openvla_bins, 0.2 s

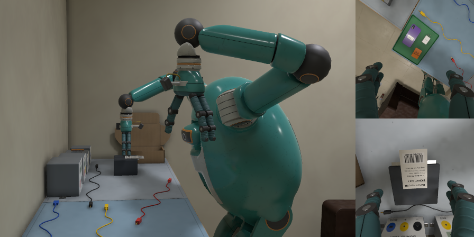R -246 152 1941, -1 99 11, 13 11 -99, 126, tips 0 -76 145, 12 74 146, -12 74 146. L 24 31 990, -2 99 11, -63 -9 77, 126, tips 0 75 145, 12 -74 147, -12 -74 147. Base. Camera 1224, 1 -99 -10

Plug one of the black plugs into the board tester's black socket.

121 120 134 128 135 129 226 128 138 128 128 118 128 128 118 128 128 128 128 128 128 128 255 128 128 128 128 128 128 128 128 128 128 128 128
